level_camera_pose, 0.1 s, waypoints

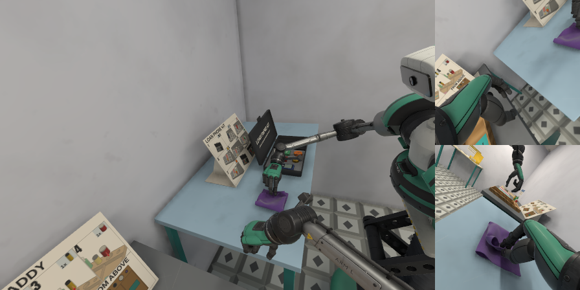R 171 643 730, -21 91 -37, -46 -42 -78, 0, tips 14 35 125, 23 47 125, 6 49 125, -10 43 56, -22 41 51. L 48 536 375, 0 100 -1, 75 -1 -66, 34, tips 15 -22 124, 24 -72 126, 6 -71 125, -10 -40 66, -21 -39 59. Base. Camera 669, -6 44 90, 99 15 0
R543661433479591463454458422000t500500500i500500500m500500500r500500500l500500500 L512634344500600499575499434034t500500500i500500500m500500500r500500500l500500500 B500500500

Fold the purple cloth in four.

R544661434479591463454458422000t502513496i499497499m500497497r500500501l501499502 L512634344500600499575499434035t500501500m500499500r500500499l500500499 B500501500
